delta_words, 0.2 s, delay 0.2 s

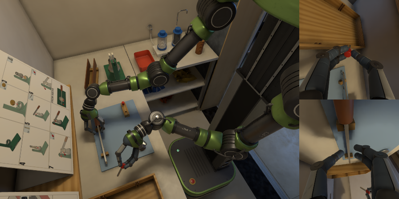R -312 915 478, 26 86 -43, 92 -8 39, 24, tips 0 -21 145, 12 20 146, -12 20 147. L -131 791 253, -40 56 -72, -77 -64 -7, 6, tips 0 12 145, 12 -10 146, -12 -13 147. Base. Camera 993, -2 80 60, 100 2 0

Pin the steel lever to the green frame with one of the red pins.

R down 5 tipaway 0 open 1t500500500i500500500m500500500 L right 0 close 6t500489495i500506498m500513495 B500500500
